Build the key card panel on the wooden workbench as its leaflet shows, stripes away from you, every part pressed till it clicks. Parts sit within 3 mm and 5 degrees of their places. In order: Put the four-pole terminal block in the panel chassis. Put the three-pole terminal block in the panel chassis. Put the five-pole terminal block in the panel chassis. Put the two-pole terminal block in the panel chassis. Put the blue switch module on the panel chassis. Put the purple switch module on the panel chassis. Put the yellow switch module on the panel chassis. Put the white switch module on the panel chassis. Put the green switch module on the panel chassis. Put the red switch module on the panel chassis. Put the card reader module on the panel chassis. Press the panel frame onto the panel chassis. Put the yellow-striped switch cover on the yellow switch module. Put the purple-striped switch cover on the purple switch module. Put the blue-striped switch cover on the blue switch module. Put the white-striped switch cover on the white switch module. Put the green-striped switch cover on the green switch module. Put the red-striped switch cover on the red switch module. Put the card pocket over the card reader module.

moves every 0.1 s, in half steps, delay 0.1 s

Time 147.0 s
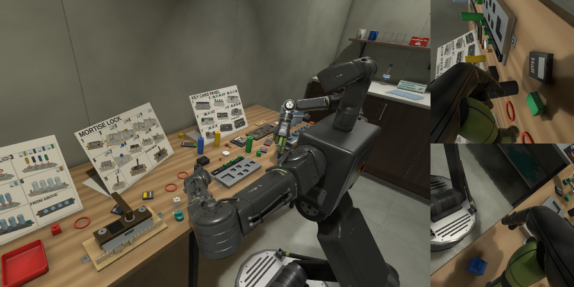C531 R601659522500600500463500407096t515488623i524606624m507607625r490540566l479539560e678593534 L489664436449571549431500427031t515485624i515422625m507456574r490459566l479461560e510600329

hold
L502500502
L500510502500502500500
L498522502500504500500
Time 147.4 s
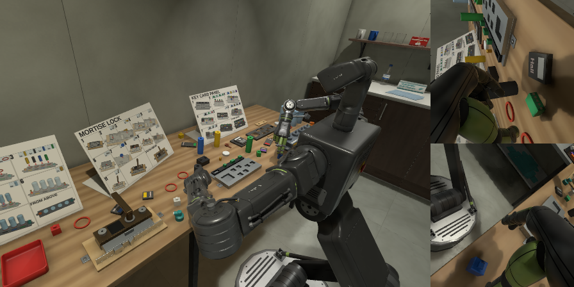C531 R601659521500600500463500407096t515488623i524606624m507607625r490540566l479539560e678593534 L489665436449571549431500428031t515485624i515422625m507456574r490459566l479461560e510600330

L498530502500506500500
L500534502
L502534500
L500530500
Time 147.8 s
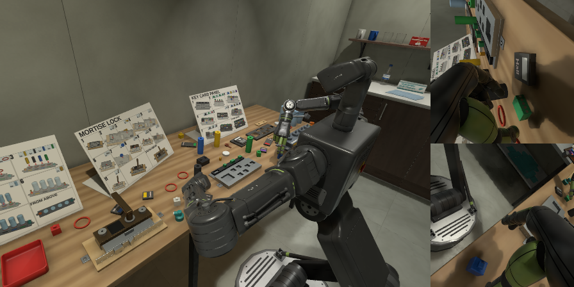C531 R601659522500600500463500407096t515488623i524606624m507607625r490540566l479539560e678593534 L489672437450571551429500430031t515485624i515422625m507456574r490459566l479461560e508603332

L502522500
L500512498
L502504498
L502500500
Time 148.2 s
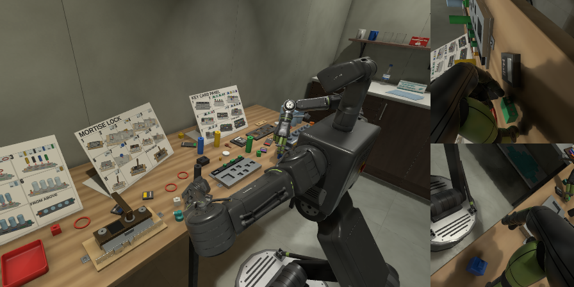C531 R601659522500600500463500407096t515488623i524606624m507607625r490540566l479539560e678593534 L489676437450571551429500430031t515485624i515422625m507456574r490459566l479461560e507604333

hold
Lt500493500i500506500
Lt500487500i500512500
Li500512500
Lt500499500i500501500
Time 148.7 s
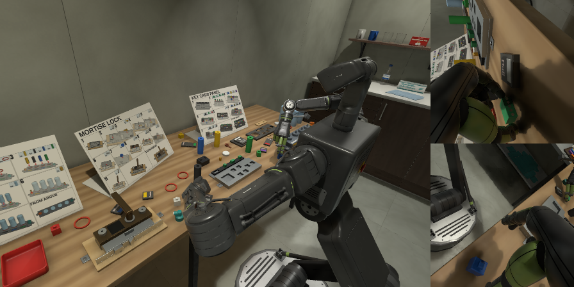C531 R601659522500600500463500407096t515488623i524606624m507607625r490540566l479539560e678593534 L489676437450571550429500430018t515476624i515430625m507456574r490459566l479461560e507604333

Lt501494498i501507498m500500499r500500498l500500498
Lt502485496i502515495m500500497r500500497l500500497
Lt502480495i503520494l501500497
Lm500500497r500500497l501500497
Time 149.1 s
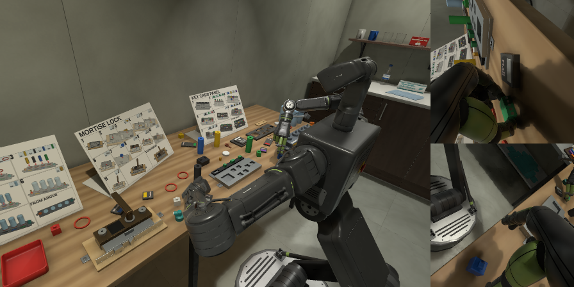C531 R601659522500600500463500407096t515488623i524606624m507607625r490540566l479539560e678593534 L489676437450571551429500430015t515474624i516433625m507456572r490459564l479461558e507604333

Lt501481495m500500497r500500497
Li502519494m500500497r500500497l500500498
Lm500500497r500500497l500500498
L500496500t502481494m500500497l500499498
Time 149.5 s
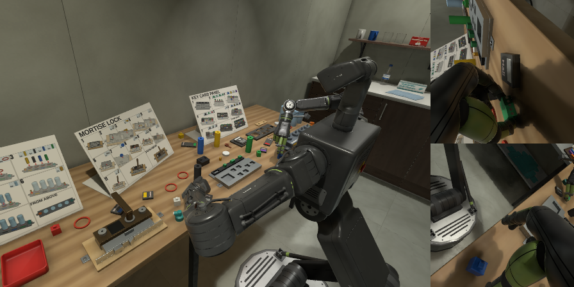C531 R601659522500600500463500407096t515488623i524606624m507607625r490540566l479539560e678593534 L489676437450571551429500430015t515474624i516433625m507456568r490460561l479461555e507604333

L500480500m500500497r500500497l500499498
L502462500498502498500
L500454502490500490500m500500497r499499498l500499498
L498456502480498480500
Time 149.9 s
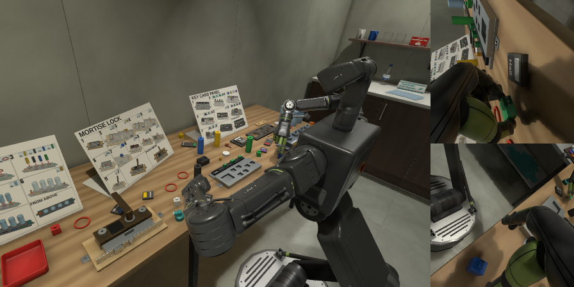C531 R601659521500600500463500407096t515488623i524606624m507607625r490540566l479539560e678593534 L489671437452572549428500430014t515474624i516433625m507456565r491460558l479460552e508602332

L497468505469496469500
L493482506461492459500m500499499r500499499l500499499
L491490506456492454500e457514560
L491492508456492452500
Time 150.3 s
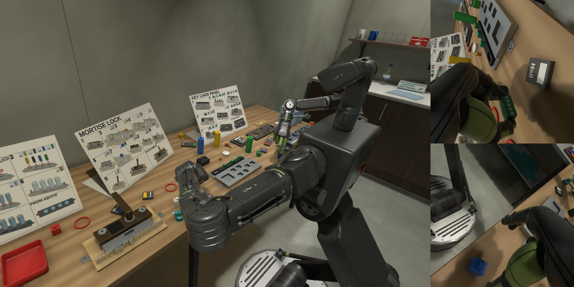C531 R601659521500600500463500407096t515488623i524606624m507607625r490540566l479539560e678593534 L489666437472592527432501427015t515474624i516433625m507455563r490458557l478459551e501605341

L491492508458494453500r500498499
L495494505458494451500
L495496505458492451500
L493500506459494451500
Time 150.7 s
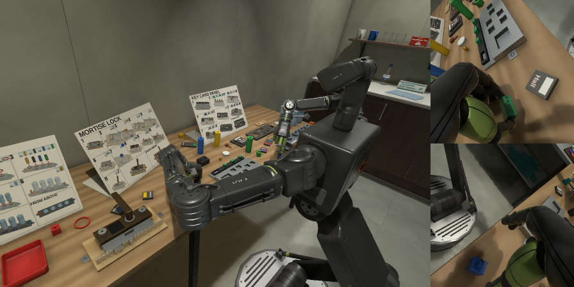C531 R601659522500600500463500407096t515488623i524606624m507607625r490540566l479539560e678593534 L488665437508600495436501423015t515474624i516433625m507455562r490457556l478458551e493609358

L493504504461494451500e479514586
L493506504462494453500
L493512504464494454500
L496520503469494459500
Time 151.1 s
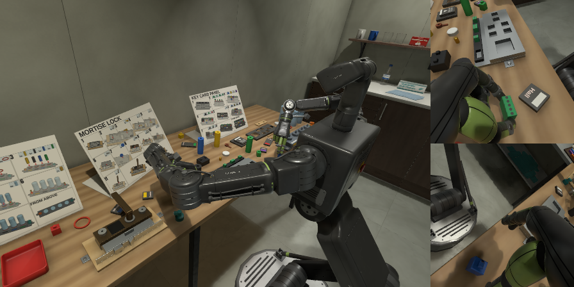C531 R601659522500600500463500407096t515488623i524606624m507607625r490540566l479539560e679593534 L488666438544584468440501420015t515474624i516433625m507455562r490457556l478458551e490613378

L498530498481496475500
L500534498492498489500
L502522498497500496500
hold
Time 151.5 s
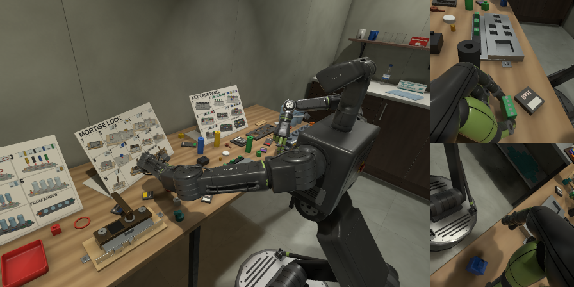C531 R601659522500600500463500407096t515488623i524606624m507607625r490540566l479539560e679593534 L488672438559571460443501418015t515474624i516433625m507455562r490457556l478458551e491619387

Lt503481495
hold
L500500498
L500502498498500502500
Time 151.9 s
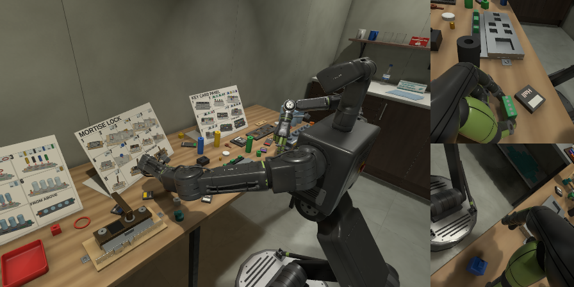C531 R601659522500600500463500407096t515488623i524606624m507607625r490540566l479539560e679593534 L488672438558571460443501418015t515474624i516433625m507455562r490457556l478458551e491619387

L500504498498498502500
L502504498
L502504498
L500504498
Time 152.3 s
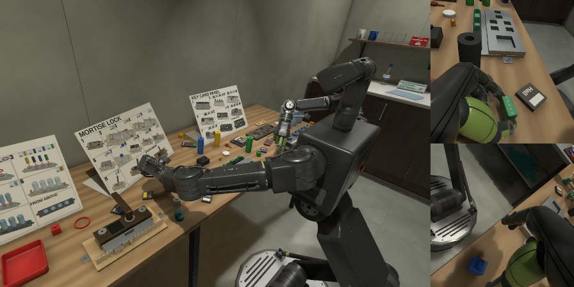C531 R601659522500600500463500407096t515488623i524606624m507607625r490540566l479539560e679593534 L487673438558571460443500418015t516474624i516433625m507455562r490457556l478458551e491619387

L500506500
L502506500
L502504500
L502504498
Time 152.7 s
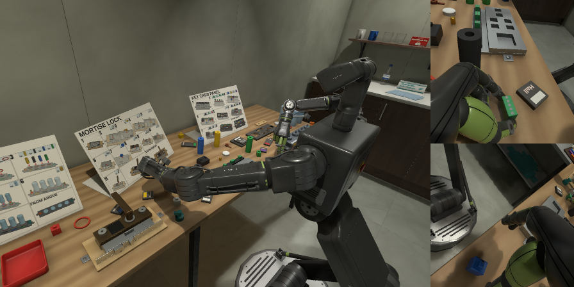C531 R601659522500600500463500407096t515488623i524606624m507607625r490540566l479539560e679593534 L487675438558571460443500418015t516474624i516433625m507455562r490457556l478458551e491620388

L502504498
L502504500
L502504500
L502498498
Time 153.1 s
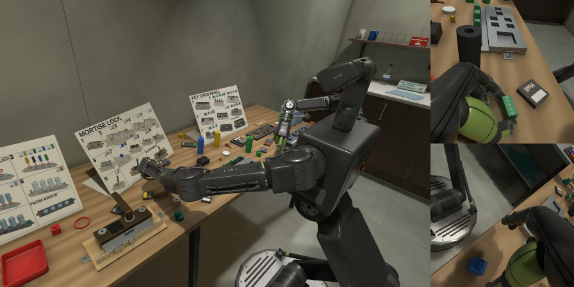C531 R601659522500600500463500407096t515488623i524606624m507607625r490540566l479539560e679593534 L487676438558571460443500418015t516474624i516433625m507455562r490457556l478458551e492621388

hold
hold
hold
hold
hold
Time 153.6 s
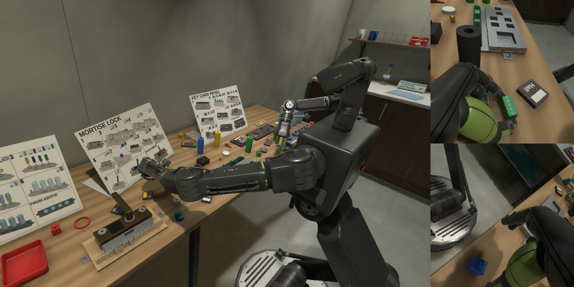C531 R601659522500600500463500407096t515488623i524606624m507607625r490540566l479539560e679593534 L487676437558571460443500418016t516474624i515432625m507455562r490457556l478458551e492621388

Lt500485496i501514496
Lt500495499i500505499
Lt500501500i500499500
Lt501503500i501497500
Lt500505500i500495500
L502498500t500510500i500490500m500501505r500502504l500501504
Lt499508500i500493500m500502507l500501503
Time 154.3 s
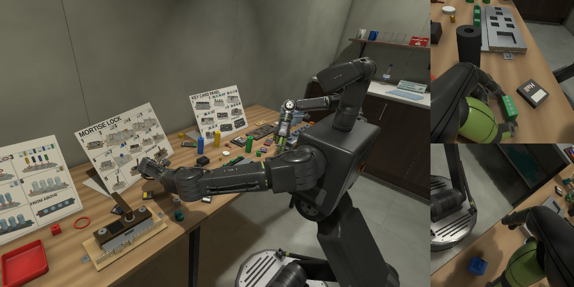C531 R601659522500600500463500407096t515488623i524606624m507607625r490540566l479539560e679593534 L487676437558571460443500418025t516480624i515426625m507455564r490457557l478459551e492621388

Lm500502508r500502507l501502505
Lt499501500m500500506r500501504l500500503
Lm500499504r500500504l500500503
Lm500499503r500500502l500500503
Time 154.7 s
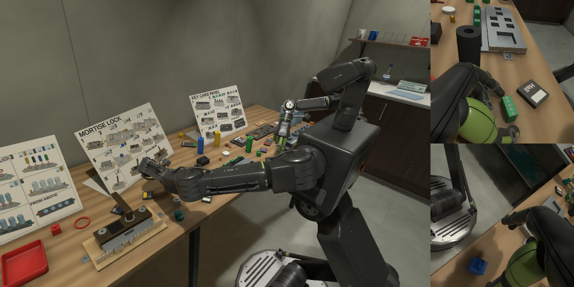C531 R601659522500600500463500407096t515488623i524606624m507607625r490540566l479539560e679593534 L487676438558571460443500418031t515485624i516422625m507457572r490459563l478460556e492621388

Lr500500502l500500502
Lr500500502
Ll501500501
Lr500501501
L500496498
L500480498l500501501
R502498498 L502460498t500495500i499504500
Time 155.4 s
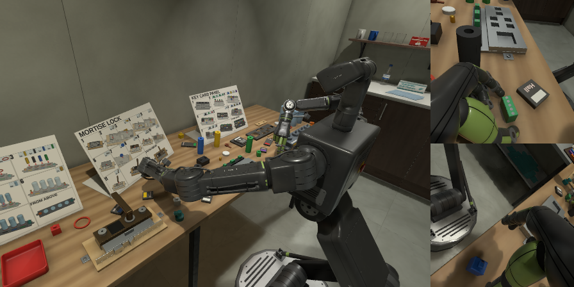C531 R601659522500600500463500407096t515488623i524606624m507607625r490540566l479539560e679593534 L487675438558571460443500418031t515485624i516422625m507456574r490460566l479460559e491620387

L499440496500496502500
L494430491503488505500t500495500
L485444477507470513500t500499500
L476464464511452522500t500496500i501504500m500500499r500500499l500500499
